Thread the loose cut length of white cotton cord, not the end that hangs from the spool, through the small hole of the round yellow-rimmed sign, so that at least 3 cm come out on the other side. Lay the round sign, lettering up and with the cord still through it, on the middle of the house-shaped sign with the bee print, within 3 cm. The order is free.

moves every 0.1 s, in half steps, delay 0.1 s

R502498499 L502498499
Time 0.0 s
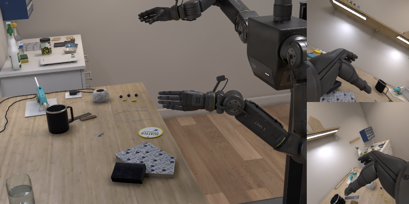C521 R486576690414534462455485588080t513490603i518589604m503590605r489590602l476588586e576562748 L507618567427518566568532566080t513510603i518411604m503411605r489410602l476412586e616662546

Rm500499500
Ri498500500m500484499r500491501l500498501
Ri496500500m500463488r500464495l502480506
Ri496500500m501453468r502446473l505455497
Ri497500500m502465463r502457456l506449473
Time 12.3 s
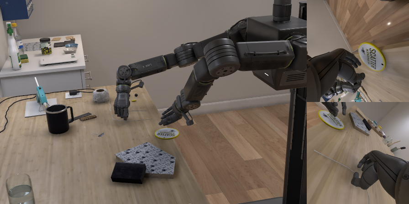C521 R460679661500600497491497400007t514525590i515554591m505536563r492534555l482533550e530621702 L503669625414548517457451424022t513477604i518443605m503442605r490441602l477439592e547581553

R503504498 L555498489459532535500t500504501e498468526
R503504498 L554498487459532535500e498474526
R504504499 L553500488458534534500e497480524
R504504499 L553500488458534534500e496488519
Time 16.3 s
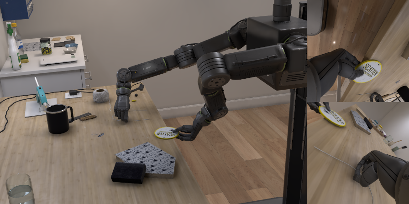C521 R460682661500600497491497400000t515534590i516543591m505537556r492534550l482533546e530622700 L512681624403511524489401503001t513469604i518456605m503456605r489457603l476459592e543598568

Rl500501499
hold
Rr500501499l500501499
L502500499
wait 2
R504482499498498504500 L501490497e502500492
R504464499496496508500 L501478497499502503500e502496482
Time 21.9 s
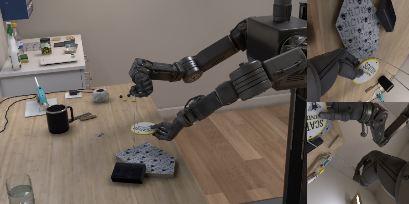C521 R476622581446511417584500446000t515534590i516543591m505537555r492535549l482534544e532631680 L491659589409502542506402517000t513468604i517455605m503457605r489459602l476459592e562593525

hold
hold
hold
Lm500505497r501501500
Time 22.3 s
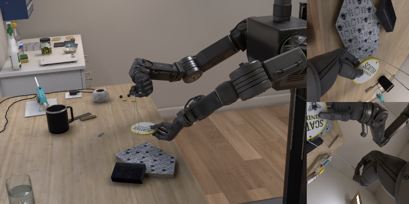C521 R476622581446511417584500446000t515534590i516543591m505537555r492535549l482534544e532631680 L491659589409502542506402517000t513468604i517455605m503457605r489459602l476459592e562593525

hold
hold
hold
hold
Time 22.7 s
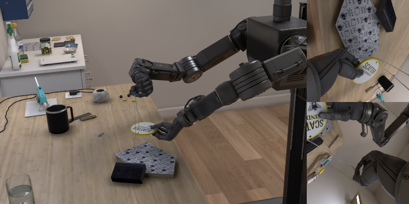C521 R476622581446511417584500446000t515534590i516543591m505537555r492535549l482534544e532631680 L491659589409502542506402517000t513468604i517455605m503457604r490459602l476459592e562593525

hold
hold
hold
hold
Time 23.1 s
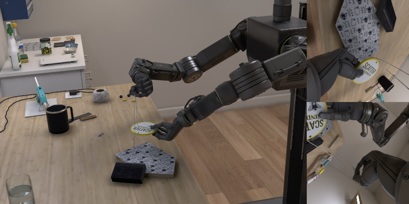C521 R476622581446511417584500446000t515534590i516543591m505537555r492535549l482534544e532631680 L491659589409502542506402517000t513468604i517455605m503457604r490459602l476459592e562593525

hold
hold
hold
hold
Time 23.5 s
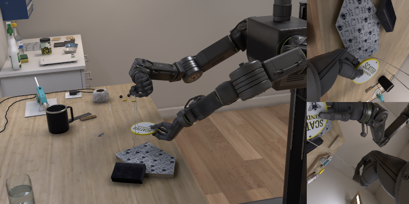C521 R476622581446511417584500446000t515534590i516543591m505537555r492535549l482534544e532631680 L491659589409502542506402517000t513468604i517455605m503457604r490459602l476459592e562593525

hold
hold
hold
hold
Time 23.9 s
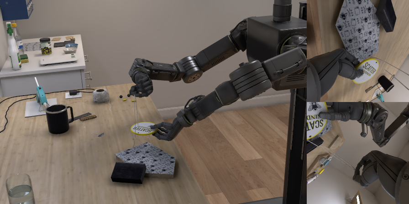C521 R476622581446511417584500446000t515534590i516543591m505537555r492535549l482534544e532631680 L491659589409502542506402517000t513468604i517455605m503457604r490459602l476459592e562593525

hold
hold
hold
hold
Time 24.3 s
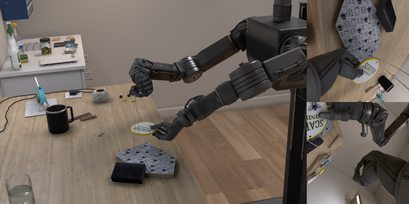C521 R476622581446511417584500446000t515534590i516543591m505537555r492535549l482534544e532631680 L491659589409502542506402517000t513468604i517455605m503457604r490459602l476459592e562593525

hold
hold
hold
hold
R503500501
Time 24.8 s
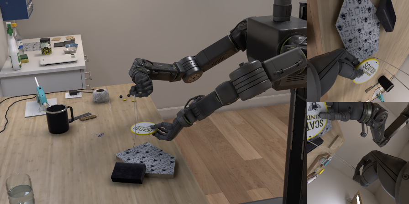C521 R476622581446511417584500446000t515534590i516543591m505537555r492535549l482534544e532631680 L491659589409502542506402517000t513468604i517455605m503457604r490459602l476459592e562593525

R503504501
R502508503
R502512503
R502516503
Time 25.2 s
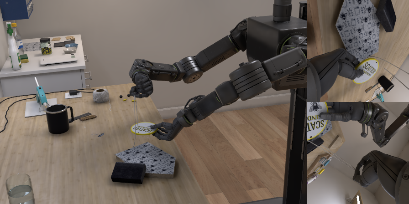C521 R476623581446511417584500446000t515534590i516543591m505537555r492535549l482534544e532632680 L491659589409502542506402517000t513468604i517455605m503457604r490459602l476459592e562593525

R502520503
R501520502
R501520502
R501516502
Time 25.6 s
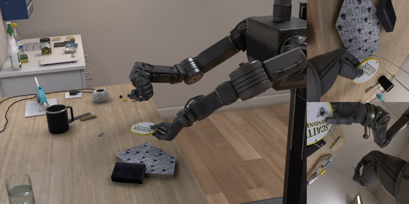C521 R476627582446511417584500446000t515534590i516543591m505537555r492535549l482534544e533633680 L491659589409502542506402517000t513468604i517455605m503457604r490459602l476459592e562593525

R504512502
R504506502
Li500507497r499500500
R501500502
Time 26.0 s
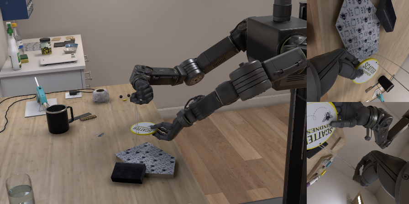C521 R476629582446511417584500446000t515534590i516543591m505537555r492535549l482534544e534634680 L491659589409502542506402517000t513468604i518455605m503457604r490459602l476459592e562593525

hold
hold
hold
hold
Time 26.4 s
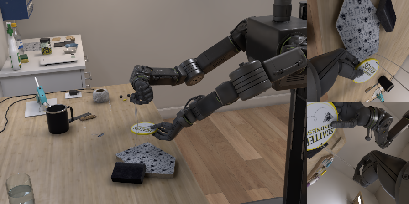C521 R476629582446511417584500446000t515534590i516543591m505537555r492535549l482534544e533634679 L491659589409502542506402517000t513468604i518455605m503457604r489458602l476459592e562593525

hold
Lr501502499
hold
hold
